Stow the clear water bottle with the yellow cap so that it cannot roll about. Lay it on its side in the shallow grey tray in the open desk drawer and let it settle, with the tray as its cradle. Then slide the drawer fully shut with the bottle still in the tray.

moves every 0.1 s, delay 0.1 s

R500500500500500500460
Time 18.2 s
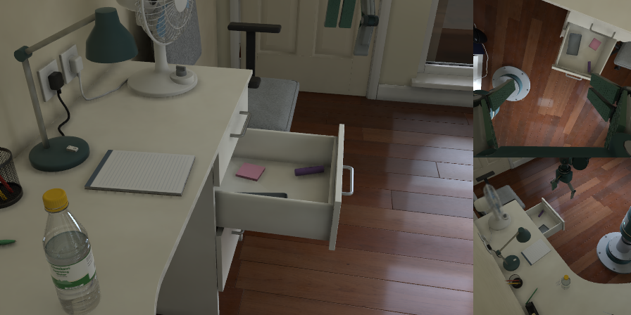C532 R556584504492600498492501600164e637424395

R498500496500500500460
R493501489500500501460
R487502479500500502460
R482503470500500505468
R477503464499500510500
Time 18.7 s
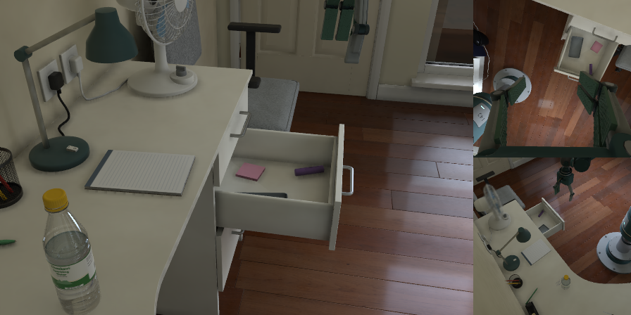C532 R552584497490600499492501600124e638424393

R474503461498500515500
R474503460498500517500
R476502461498500519500
R475502462498500520500
R476502463498500520500
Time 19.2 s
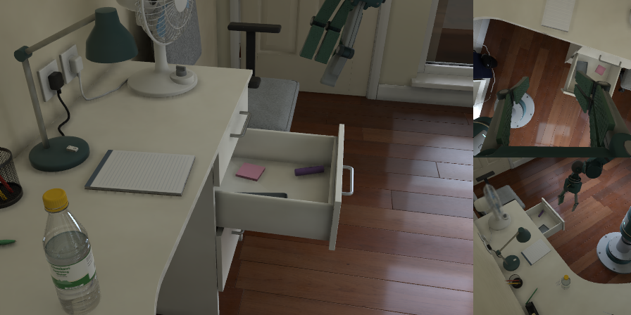C532 R538586476464593498492499600110e644421383

R476502463497500520500
R476502463497500520500
R476502463498500520500
R476502462498500519500
R475502461497500519500
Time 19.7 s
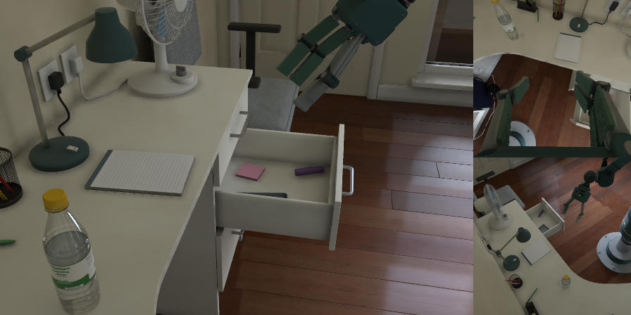C532 R525588455434575497493498600110e646421378

R474502459497499518500
R474502459498499514500
R473503457498499509500
R472503456498499505500
R473503456
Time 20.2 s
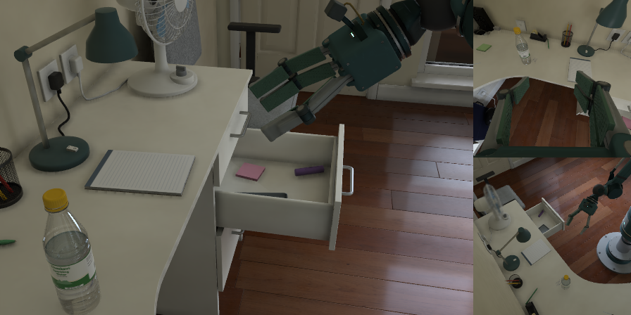C532 R510590432418557496495499600110e637422382

R473504456499498501500
R472504457
R470505458
R469507459
R466511462
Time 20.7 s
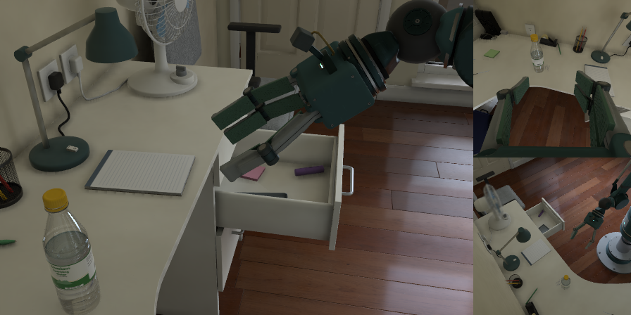C532 R494592409417556496494499600110e629423379

R464515466
R461519472
R459522477
R461523484
R465523489
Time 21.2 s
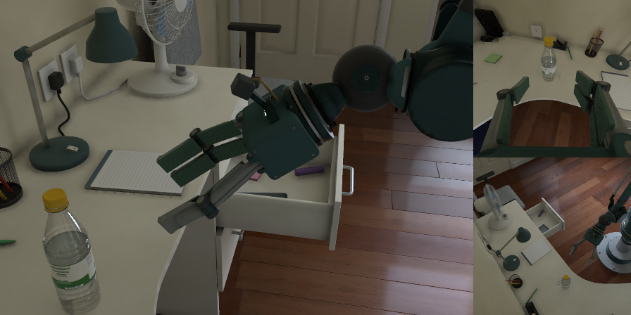C532 R473602393417556496494499600110e607429378

R472519494
R480513497
R490507499
hold
R500500501499500500500
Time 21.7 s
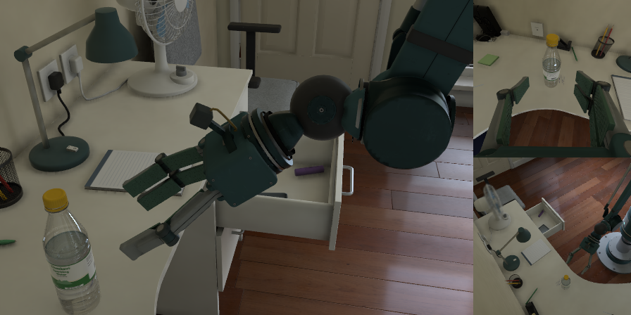C532 R462609390417556495493499600110e591437379

hold
hold
R496503499
R490508499
R481515498
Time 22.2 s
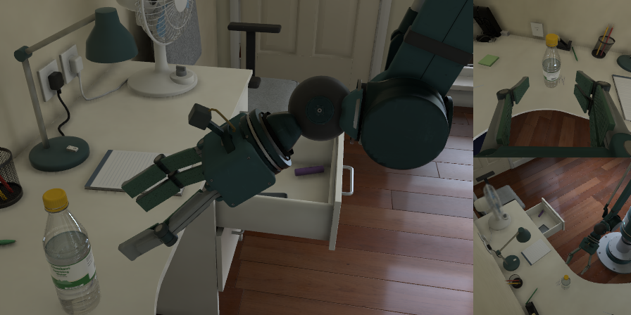C532 R462610390417556494493500600110e590437380

R473521497
R466526497
R464527497
R468524496
R475519497
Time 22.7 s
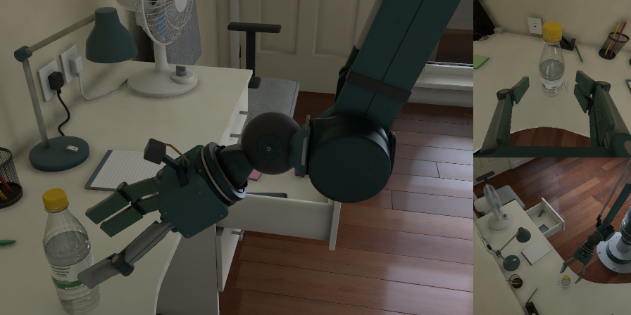C532 R445623388417555494493500600110e572449381

R483513499
R487510499
R493506499
hold
R500500500
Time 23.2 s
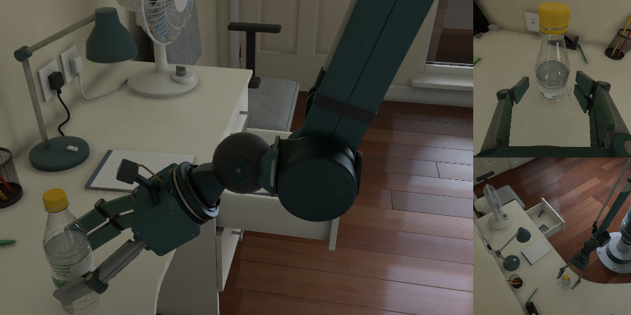C532 R437629388417556494493500600110e563456381

hold
R500500500500500500460
R500500500500500500460
R500500500500500500460
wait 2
R500500500500500500460
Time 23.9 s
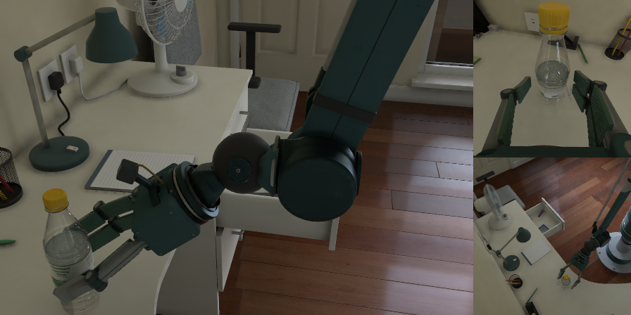C532 R437629388417556494493500600092e563456381

R500500500500500500466
hold
hold
hold
R502492500
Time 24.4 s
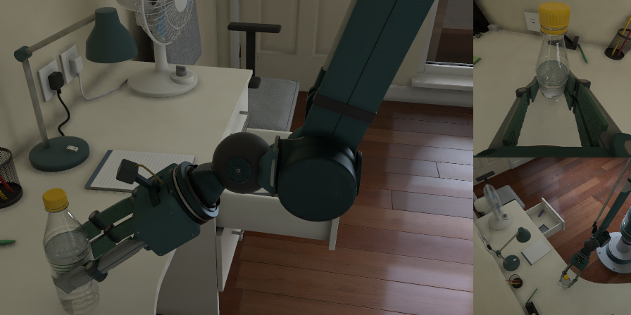C532 R437629388417556494493500600059e563456381

R505483500
R510470502500500500500
R514462506
R520461515501499501500
R524467526503499502500
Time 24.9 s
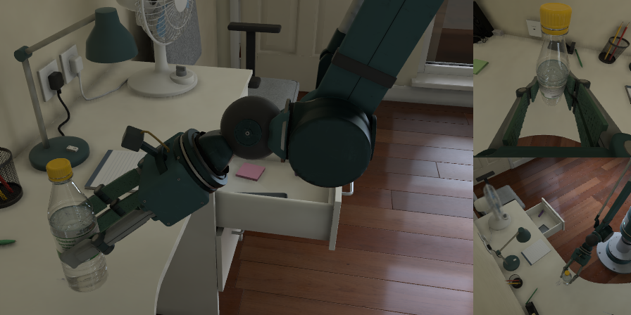C532 R441618389418557494493500600059e575446380

R525479537506496502500
R525490542509494501500
R523497542512492500500
R521499538515491499500
R519501536516491498500
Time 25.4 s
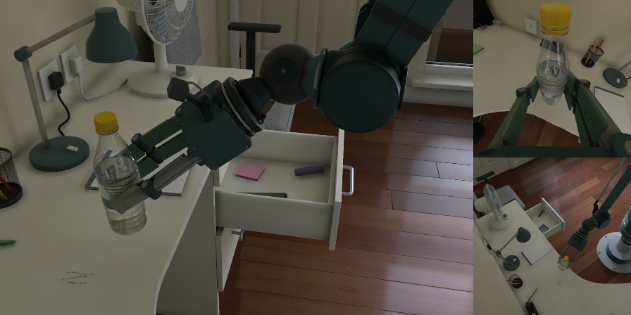C532 R455607410419558494481484597059e591438387

R519501534515491498500
R519502534515491498500
R518504534515491498500
R518506533515490498500
R519507533515490498500
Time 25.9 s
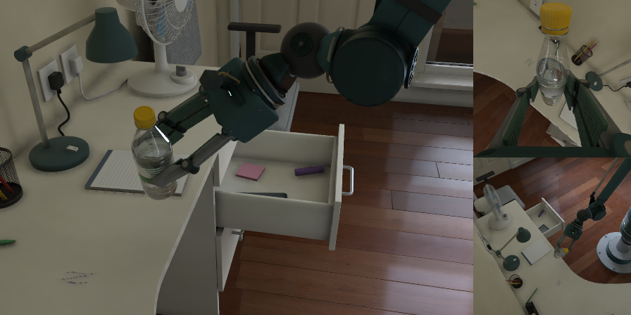C532 R466609429421562495462459583059e597437395

R519508533515490498500
R519508532515490498500
R519509532515489497500
R520510532515489497500
R519511532514489497500
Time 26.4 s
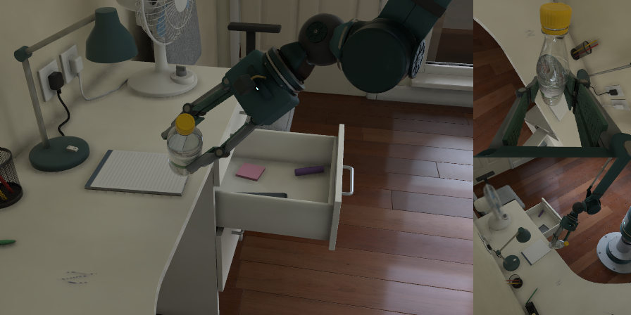C532 R477613447424565496445440558059e599438404

R519511531514490497500
R519512531514489497500
R519512531514489497500
R519513532514489497500
R519513531514489497500
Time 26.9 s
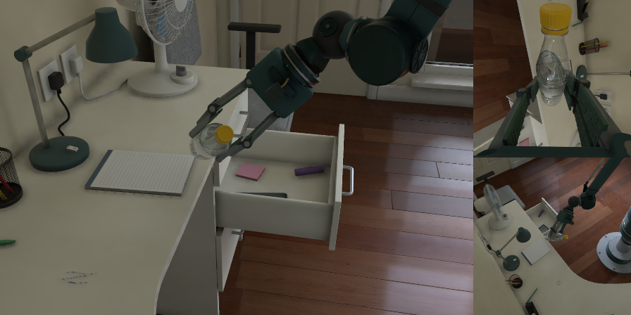C532 R487620464427569497433431527059e600441414

R519513531513489497500
R519513530513488497500
R519514530513488497500
R519515530513488497500
R519515530513488497500
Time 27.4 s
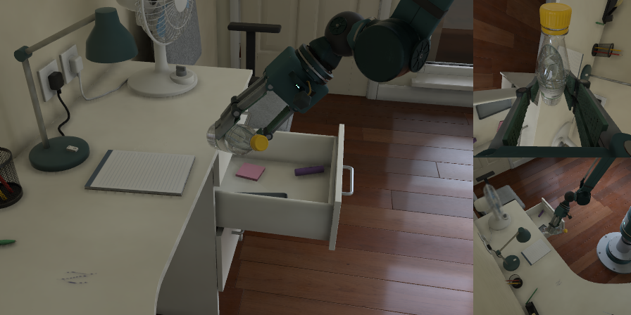C532 R498628481430572498428430493059e601446426

R518515531513488497500
R519514530513488496500
R519514530513488496500
R519515529513488497500
R519515530513488497500
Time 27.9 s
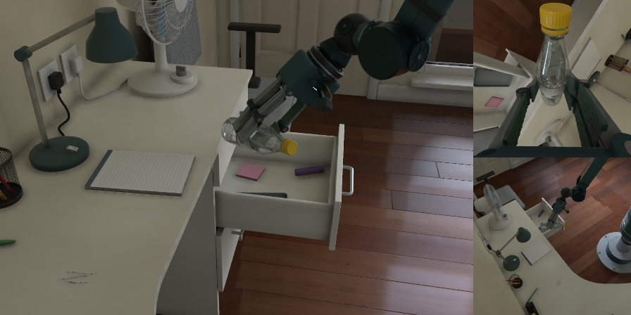C532 R509636498434575499431440460059e603451437

R519515530512487497500
R519514529511487497500
R519515530512487497500
R519515529512487496500
R517514527511489497500
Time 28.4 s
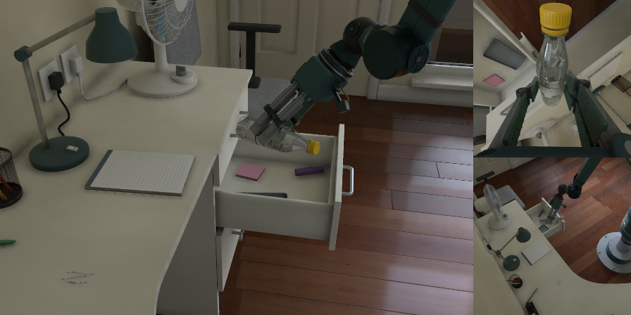C532 R519645514438578499444455430059e606458449

R513512523509490497500
R510509517506493498500
R506506510504496498500
R503502504
hold
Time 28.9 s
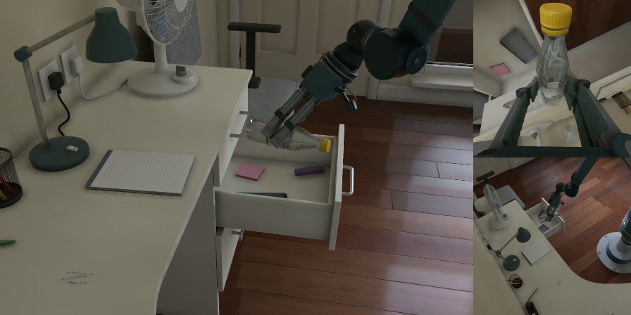C532 R525651524440580500454466418059e608464456

R500499500500500500500
hold
R501499501
R503502505502498500500
R505507510504495499500
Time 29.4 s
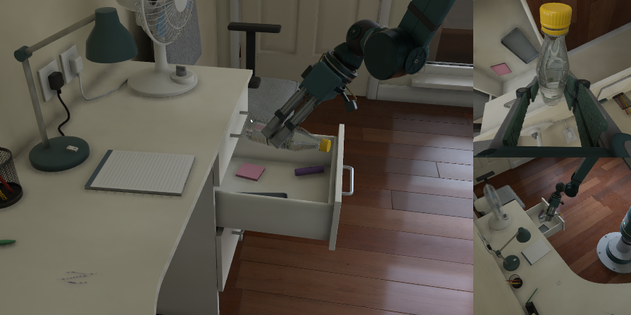C532 R525651524441580501454467417059e607464456

R508513517506491498500
R510519523508488498500
R509524525510487498500
R507528525511486497500
R504532524511486496500
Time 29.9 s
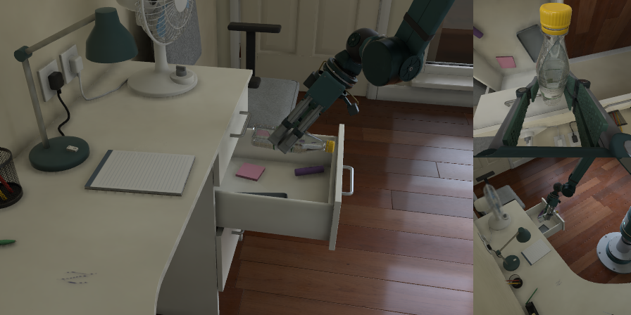C532 R529662535442582500473481406059e608472465

R499537521510486496500
R492543516509487496500
R486547511508490497500
R481548507506494498500
R480547505503497499500
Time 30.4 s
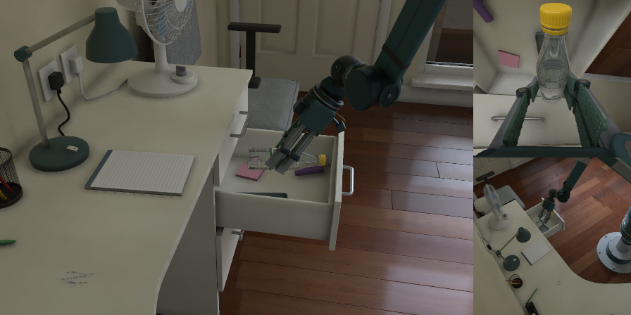C532 R527683544446584501495497400059e601491477

R482547504
R485545503500500499500
R491538501
R497529501
R500520501
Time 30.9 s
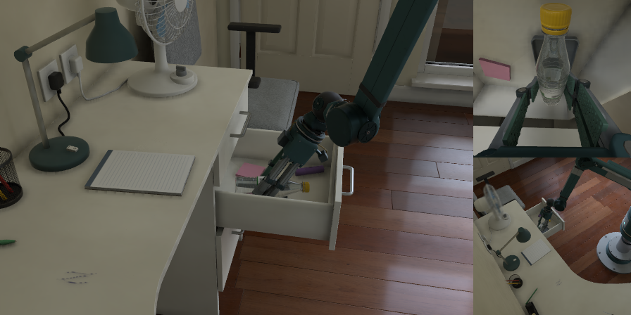C532 R517710546447585502497500400059e591515485

R501514500
R501510499
R500508500
R500504500
hold
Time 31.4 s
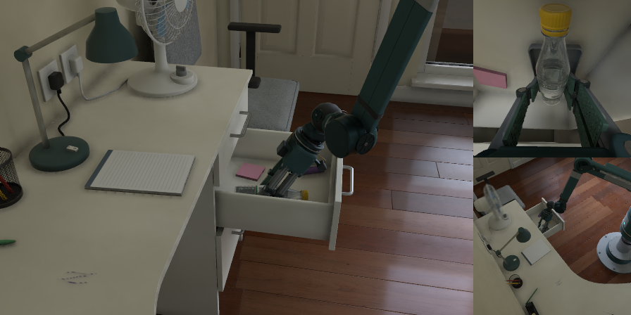C532 R517717546447585501497500400059e590522487

hold
R500502500500500499517
R500501500
hold
hold
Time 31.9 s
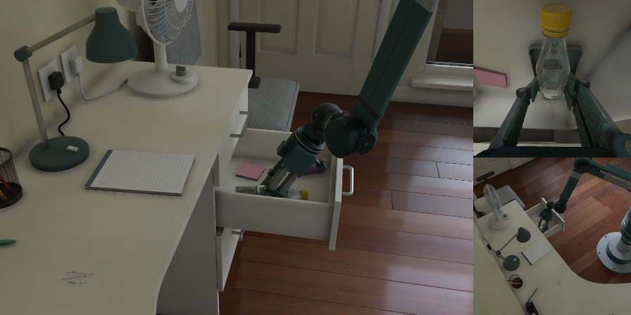C532 R517717546447585502497500400059e590522487

hold
R500499500
hold
hold
hold
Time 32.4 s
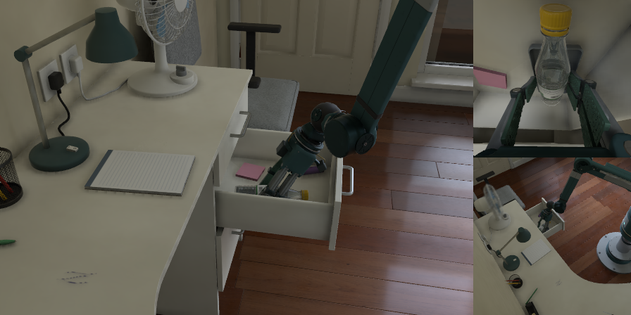C532 R517717546447585501497500400076e590522487

hold
R500493500
R500485500
R501475500
R500468500
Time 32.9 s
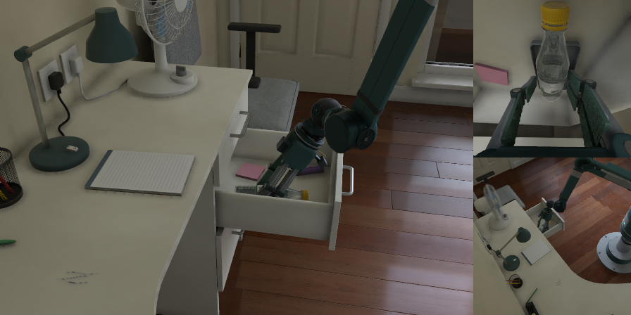C532 R517714546447585501497500400076e590519486

R501460500500500499500
R503456499500500497500
R507454498500500495500
R509457498500500493500
R510462498500500493500
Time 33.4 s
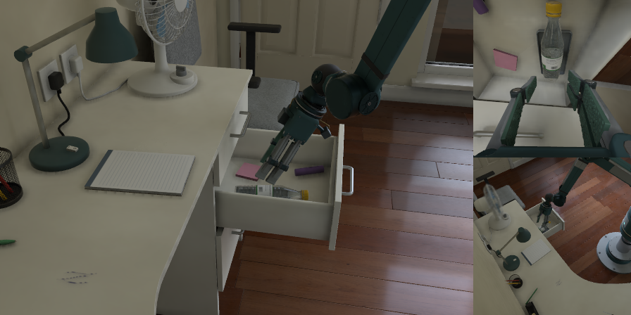C532 R519692546452588501498500400076e594499478

R509468498500500495500
R507478498
R504486499501501499500
R502494500
R500498499500500500500
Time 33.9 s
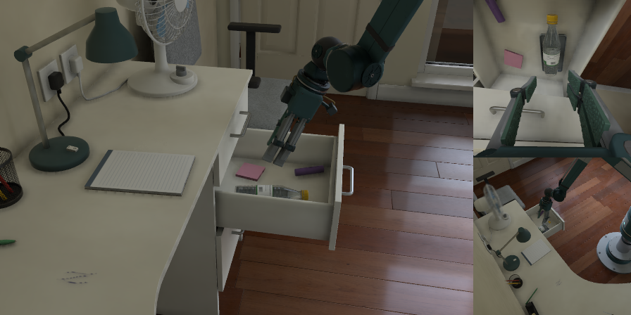C532 R524676545460592502497500400076e597484470

hold
R500500500
R502500501500500500460
R508499501500500500460
R517498501499501501460
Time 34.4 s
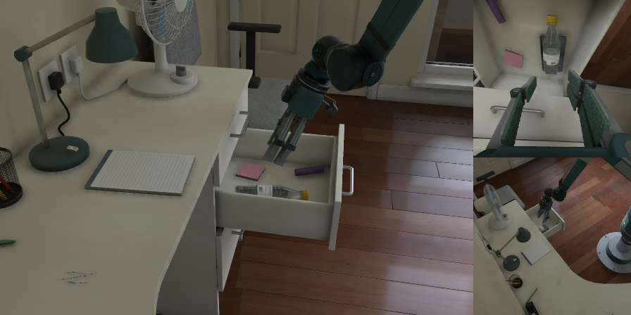C532 R524676545460591501497500400076e598484470

R530497502496502502500
R540497503493504503460
R547497503490506505460
R551497503488508506473
R553496504487508506500
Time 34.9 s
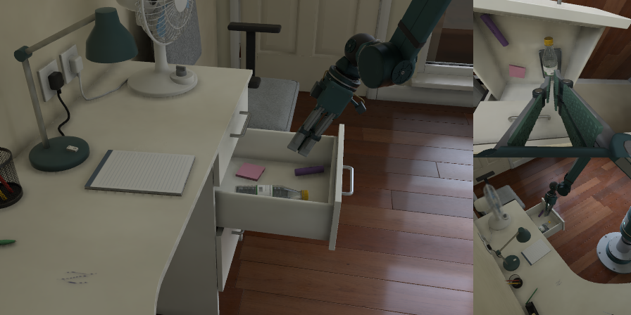C532 R542674546455589496491491401007e609482474

R552496504486508506500
R553497504486508506500
R553497504486508506500
R553497503486508506500
R553498503486508506500
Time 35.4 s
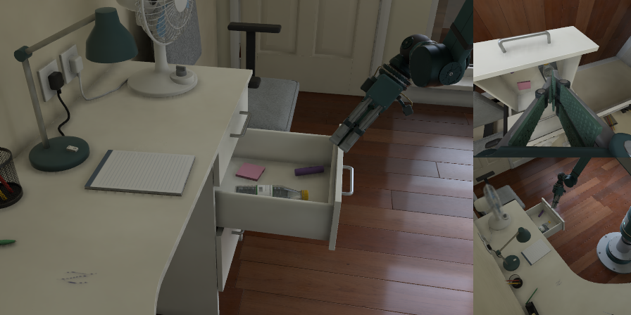C532 R574672548441579484476464410000e631485484

R552502504486508506500
R551509504486508506500
R543522503486508506500
R532535503486507506500
R514545503487506505500
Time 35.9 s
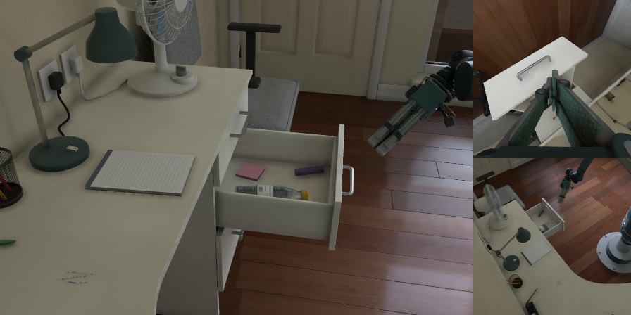C532 R599678550428566477468440427000e654496494

R498548503490505504500
R479540505494502502500
R468526506498500500500
R466513506
R472504506
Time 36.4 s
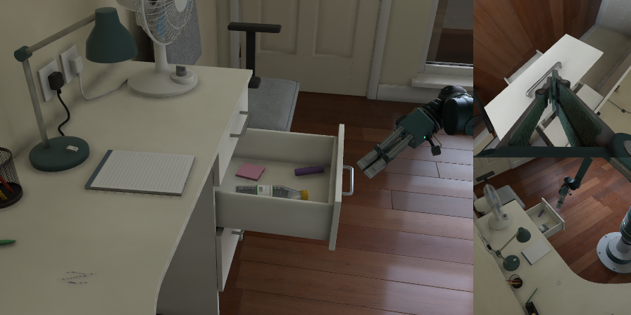C532 R592698552423558473469429437000e654523505

R478500505
R482500504
R484499503
R482500504
R478500504
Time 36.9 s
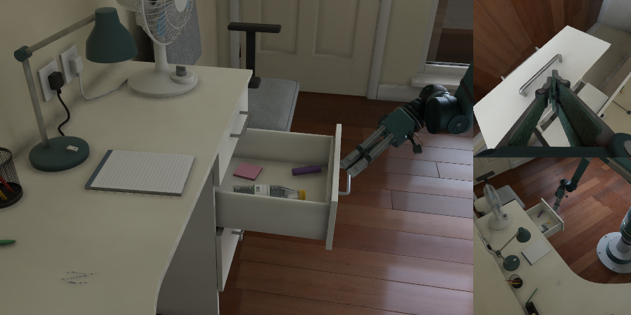C532 R581698554424559474468430436000e646524505

R473500505500501501500
R467500506500503501500
R461500507500505501500
R458500508500506501500
R457500508500506501500
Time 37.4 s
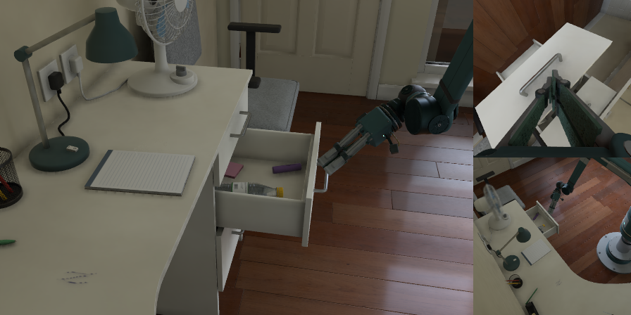C532 R565698557422558477466430438000e636525504

R457500508500506502500
R457500508500507502500
R457500508500507502500
R457499508501507502500
R457500508501507501500
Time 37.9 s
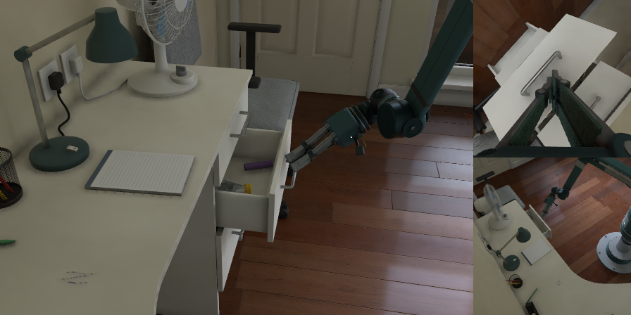C532 R539698562418556487460428443000e622527502

R457500507500507501500
R458500507500507502500
R461500507500505502500
R467500506500503501500
R473500505
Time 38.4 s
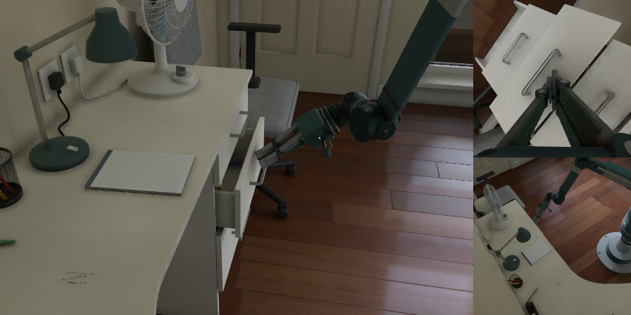C532 R516698567417555495455427448000e608530498

R479500504501501501500
R484500503
R487500502
R488500502
R489500502500500500500
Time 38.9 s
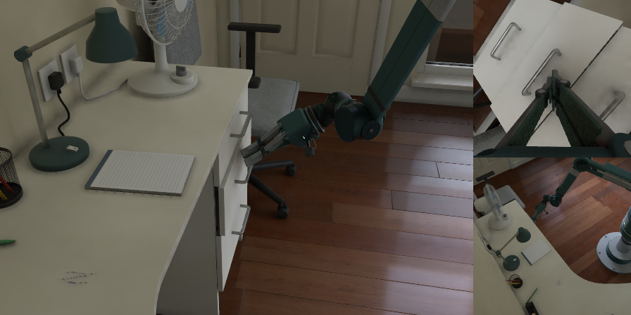C532 R507698568416554497455427448000e602532496

R490500502
hold
R496500501
hold
hold
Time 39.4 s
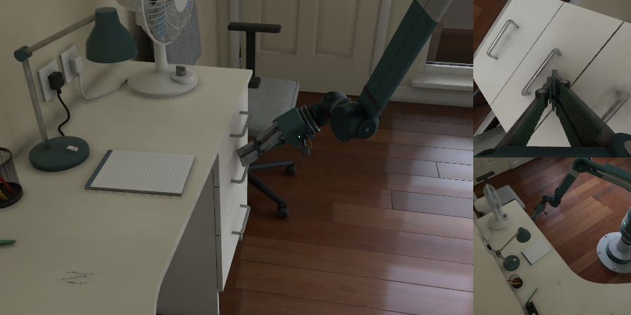C532 R504698569416555497454427449000e601532496

R502497501500500500540
R508494500500500500540
R519490499500500500540
R527487499500500500540
R533483498500499501540
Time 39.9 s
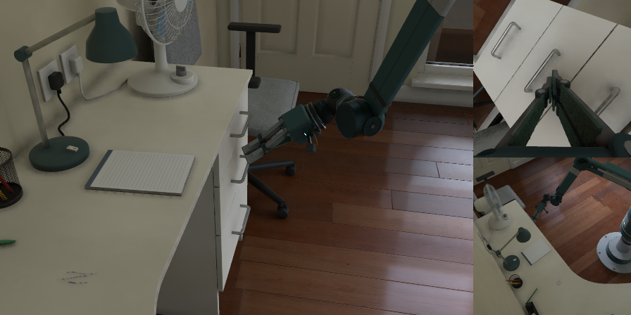C532 R510695569416555497454428449005e603529496

R535482497500499500540
R534482498500500500540
R527486498500500500540
R519491499499499500532
R512494499
